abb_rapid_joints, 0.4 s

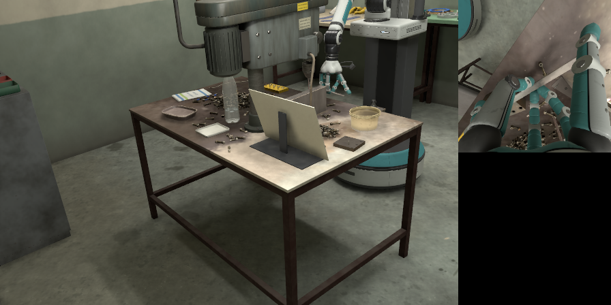R joints -17 55 80 0 39 30, 686 198 72, 11 4 -99, 97 -22 10, 11, tips 0 -15 147, 103 -33 138, 7 10 147, -8 10 147, -101 -33 138. Torso joints 659. Base. Camera 2257 1549 728, -51 -75 -42, -80 60 -9
MoveAbsJ [-17.4,54.7,79.8,0.3,39.0,30.0], vmax, fine, tool0;
g_MoveTo 10.8;
Set_thumb [0.0,-14.5,147.3];
Set_index [102.7,-32.9,137.9];
Set_middle [7.5,10.1,146.9];
Set_ring [-8.0,10.4,146.8];
Set_little [-101.1,-33.0,137.6];
Set_torso [659.4];
Set_base [0.0,0.0,0.0];

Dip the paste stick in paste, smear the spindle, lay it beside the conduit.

MoveAbsJ [-25.7,65.0,61.1,-0.3,52.4,29.3], vmax, fine, tool0;
g_MoveTo 0.0;
Set_thumb [0.0,-8.5,144.3];
Set_index [106.7,-34.3,134.5];
Set_middle [6.2,6.6,145.0];
Set_ring [-8.0,7.4,145.8];
Set_little [-101.1,-33.1,137.6];
Set_base [0.0,-0.1,0.0];
